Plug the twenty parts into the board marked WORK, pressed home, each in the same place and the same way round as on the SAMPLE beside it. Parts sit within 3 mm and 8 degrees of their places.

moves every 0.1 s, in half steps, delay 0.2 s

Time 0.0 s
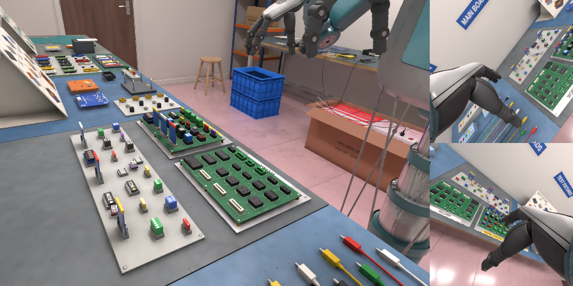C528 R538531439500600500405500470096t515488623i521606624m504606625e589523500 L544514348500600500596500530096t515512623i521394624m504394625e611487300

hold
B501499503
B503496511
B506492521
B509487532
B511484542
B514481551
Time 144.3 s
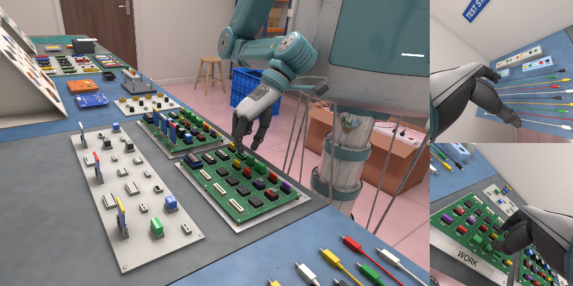C528 R519573383497600500414497448011t516528624i516564625m506544567e516533465 L575514302500600500540500592096t515512623i521394624m504394625e655487321

R431498417m500500502e476504432
R431502417m500500502e476500432
R433506419m500500502e479498432
R433508419m500500502e480494431
R433512419498502499500e483490430
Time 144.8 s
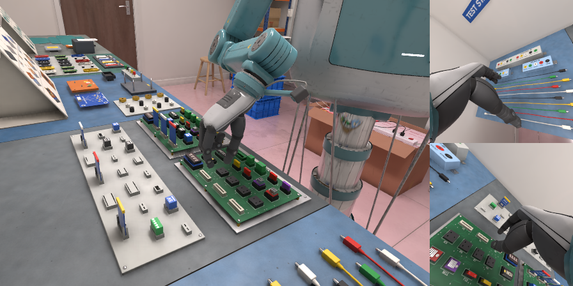C528 R503571363498600500414498449011t516528625i515565626m507544572e509534447 L575514302500600500540500592096t515512623i521394624m504394625e655487321

R434514420
R441518431
R452522443
R464524456
R475524471499502502500
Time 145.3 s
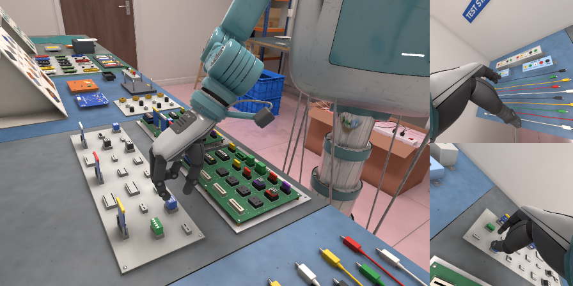C528 R485575342498600500413499450011t516528625i515565626m507544574e505532428 L575514302500600500540500592096t515512623i521394624m504394625e655487321

R489526485
R497526495
R500524500
R502520501
R502512501
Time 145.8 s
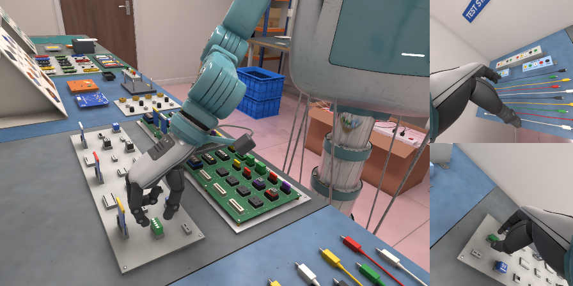C528 R479581335498600499413498451011t516528625i515565626m507544574e506530421 L575514302500600500540500592096t515512623i521394624m504394625e655487321

R500504500
hold
hold
Rt499504500i500496500
Rt500506500i501493500
Rt500506500
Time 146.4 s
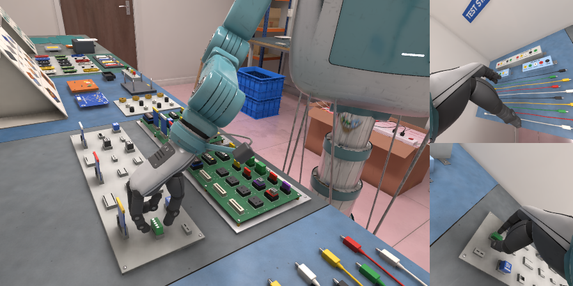C528 R480584335498600499413498451011t516528625i515565626m507544574e506531421 L575514302500600500540500592096t515512623i521394624m504394625e655487321

Rt500506500i501493500
Rt500506500i501493500
Rt500503499i500497499
Rt500507497i501493497m500500499
Rt501511496i502489495m500500497
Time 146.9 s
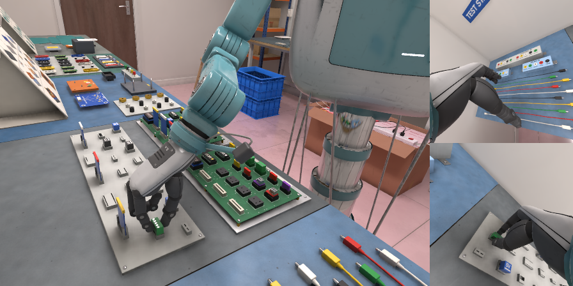C528 R480584335498600499413498451002t515534625i516558627m507544574e506531421 L575514302500600500540500592096t515512623i521394624m504394625e655487321

R500500500t501513495i502487495
R500494500m500500497
R500488500m500500497
R500484500m500500497
R500484500m500500497
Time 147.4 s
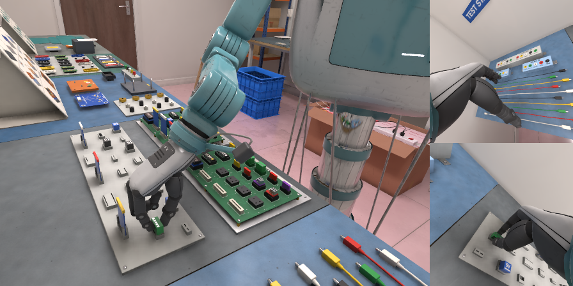C528 R479584335498600499413498451000t515536624i516557625m507544571e506531421 L575514302500600500540500592096t515512623i521394624m504394625e655487321

R500490500
Rm500500497
hold
hold
R507492511m500500497
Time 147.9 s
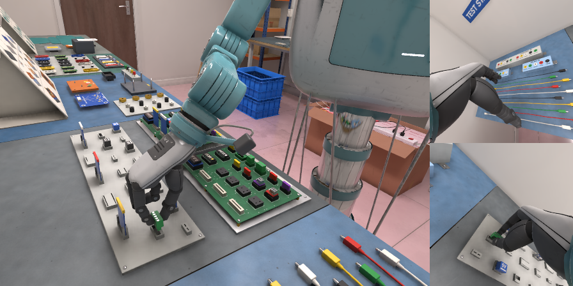C528 R480581335498600499413498451000t515536624i516557625m507544567e506530422 L575514302500600500540500592096t515512623i521394624m504394625e655487321

R516484524
R524480539e492506540
R532478551
R542476565
R550476574
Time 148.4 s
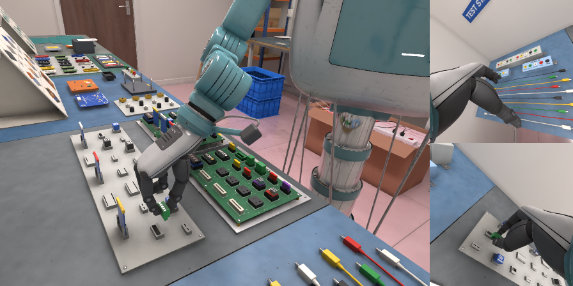C528 R483578340498600499413497451000t515536624i516557625m507544563e505531426 L575514302500600500540500592096t515512623i521394624m504394625e655487321

R553478580
R552482581
R550486580502500501500e508498570
R550490580e508496570
R552496581e513494571
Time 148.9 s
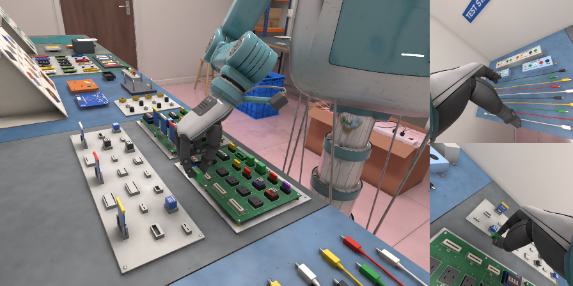C528 R495572359498600499413497451000t515536624i516557625m507544563e507534445 L575514302500600500540500592096t515512623i521394624m504394625e655487321

R553502580500500500500e516492571
R553510580e518486571
R552518578e520482569
R544524569e519482561
R536528557502500501500e517484548
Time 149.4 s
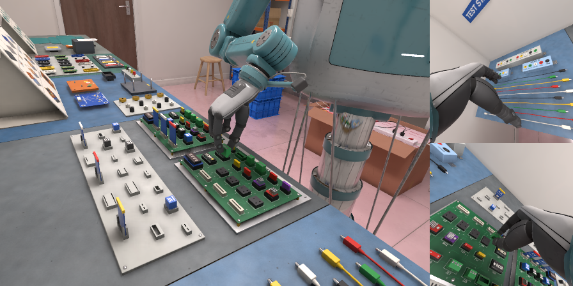C528 R509571381497600498413496450000t515536624i516557625m507544563e510531464 L575514302500600500540500592096t515512623i521394624m504394625e655487321

R529532543e513488534
R521532531
R511520515
hold
R500500500
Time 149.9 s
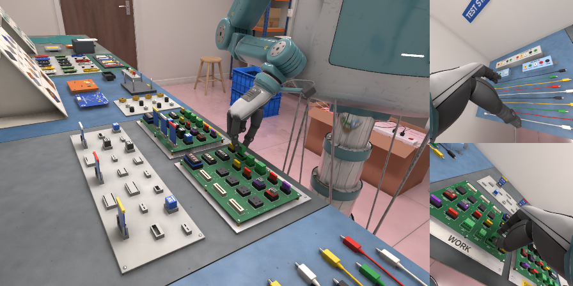C528 R519579395496600499413496450000t515536624i516557625m507544563e514527476 L575514302500600500540500592096t515512623i521394624m504394625e655488321

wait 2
R500502500
R500502500499500502500
R500504500
R500504500
R500504500
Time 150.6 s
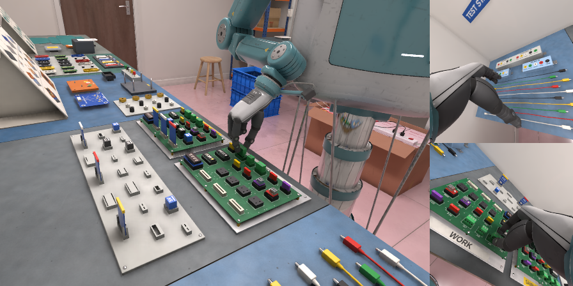C528 R519580396496600499413496450000t515536624i516557625m507544563e515527477 L575514302500600500540500592096t515512623i521394624m504394625e655487321

R500506500
hold
hold
hold
Rt503520493i504480492m500501501
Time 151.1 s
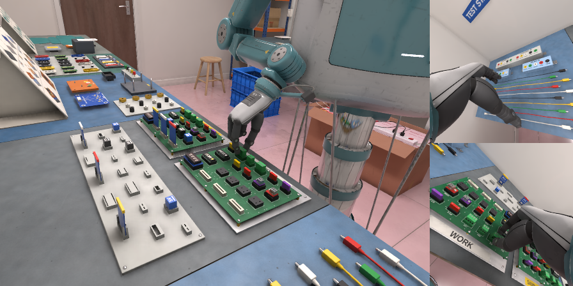C528 R519581396496600498413495450000t515536624i516557625m507544563e515527477 L575514302500600500540500592096t515512623i521394624m504394625e655487321

R500502500t504529487i506470485
R500506500t504531486i505469483m500501500
R501510498i501469483
R503512500
R503516503t506531486i506470484
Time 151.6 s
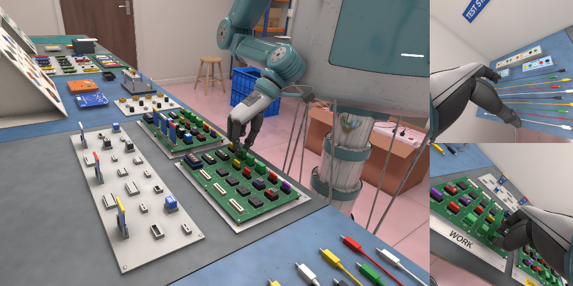C528 R519581396496600498413495451000t516536624i518556625m507545564e515527477 L575513302500600500540500592096t515512623i521394624m504394625e655487321

R502520504
R503524505t505531486
R503528505
R502532507
R502532507
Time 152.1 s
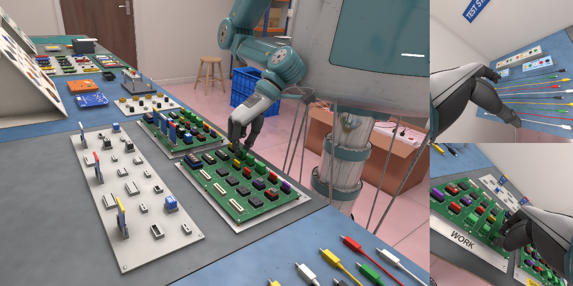C528 R519582395495600497413494451000t514537624i516556625m507545563e516527477 L576513302500600500540500592096t515512623i521394624m504394625e655487321

R502528507
R502522507
R500514506
R499508504
R499502502
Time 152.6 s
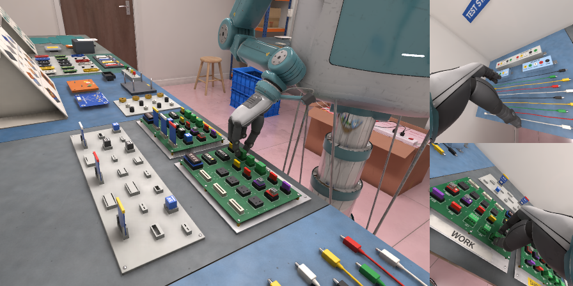C528 R519582395495600497413494451000t514537624i516557625m507545563e516527477 L576514302500600500540500592096t515512623i521394624m504394625e655488321

R499502502
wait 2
R499502502t502517494i503484494
R499500502t499500500i500499500
Rt500499500i500501500
R499498502t500498500i499501500
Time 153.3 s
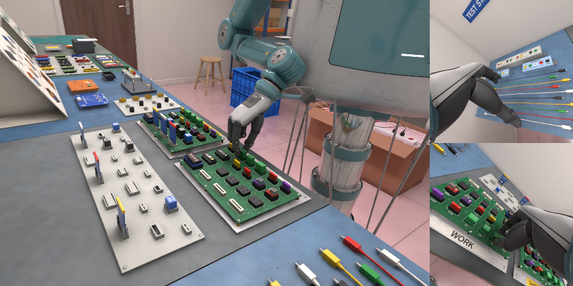C528 R519582395496600498413495450000t514536624i516557626m507545563e516528477 L575513302500600500540500592096t515512623i521394624m504394625e655487321

R499486502i499502499
R498472499t500498499i500502499e491496498
R492466488t501493499i500508499m500498503e486500488
R481466476t501494500m500499504
R468472460i499506501m499499508
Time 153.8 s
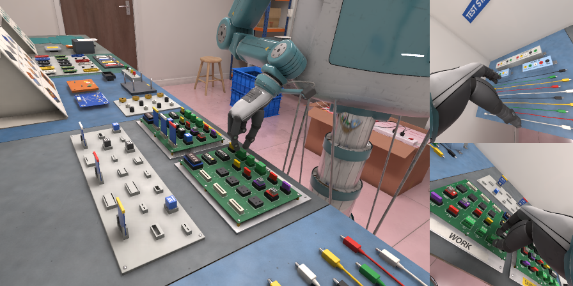C528 R519578395496600498413496450004t514533624i516560625m507545563e515527477 L575513302500600500540500592096t515512623i521394624m504394625e655487321

R458478448i499502501
R447486433
R438494421500498500500m500500502e472514431
R434500414m500500502e469510426
R431504415m500500502
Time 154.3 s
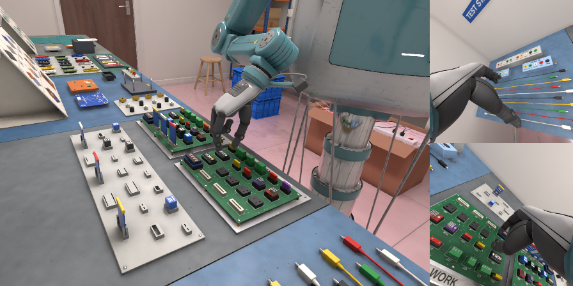C528 R508572382496600499413496450013t515527624i515567626m506543571e511530467 L575513302500600500540500592096t515512623i521394624m504394625e655487321

R432508416500500497500m500500502
R435512419
R443516428
R454520440
R467524456
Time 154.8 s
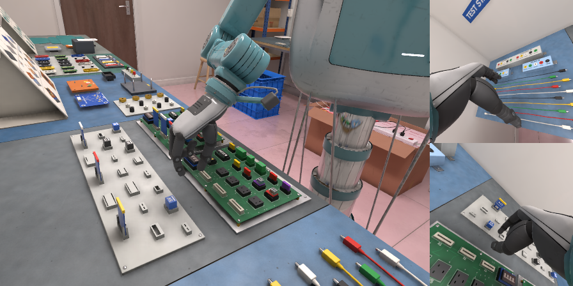C528 R490574359497600499414497450013t515527624i515567626m506543574e505532447 L575514302500600500540500592096t515512623i521394624m504394625e655487321

R476526469
R487526484e495498488
R495526496
R499522502
R502520501
